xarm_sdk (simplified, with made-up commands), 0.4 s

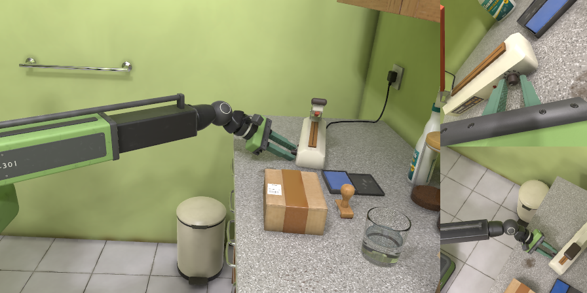R 851 459 464, 87 10 -49, -20 -83 -52, 27. Camera 639 -584 940, -1 91 -41, 100 2 4
arm.set_servo_cartesian([850.8, 459.2, 463.6, -132.9, -44.6, -50.4])
arm.set_gripper_position(209)

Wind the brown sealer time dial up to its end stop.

arm.set_servo_cartesian([851.3, 459.1, 462.0, -189.2, -60.3, -5.7])
arm.set_gripper_position(212)
